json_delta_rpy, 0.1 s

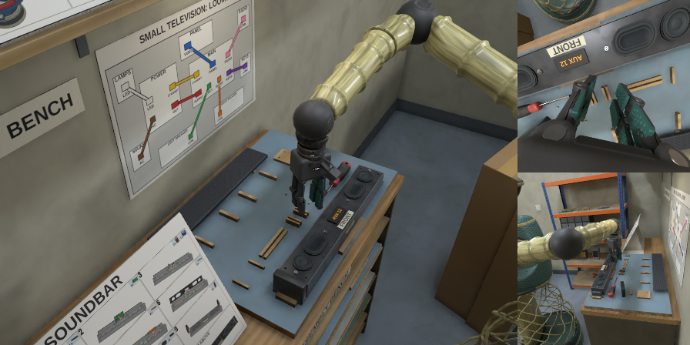R 677 -140 122, 0 0 -100, 83 55 0, 35. Base. Camera 631 727 897, 15 -77 -62, -98 -18 -1

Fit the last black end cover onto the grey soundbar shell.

{"arm": {"position": {"x": -1.8, "y": -23.7, "z": -0.6}, "rotation": {"roll": 0.2, "pitch": -0.1, "yaw": -3.9}}}
